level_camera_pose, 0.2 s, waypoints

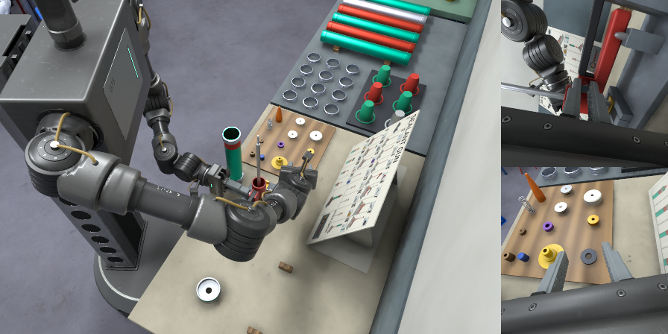R 135 1049 743, 17 57 80, 98 0 -21, 50. L -40 1030 637, 89 1 -46, -1 100 0, 11. Base. Camera 1109, -2 82 58, 100 2 0
R534762436517557580598500479050 L490758409589501454499600500011 B500500500

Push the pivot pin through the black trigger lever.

L490757409589501454499600500000
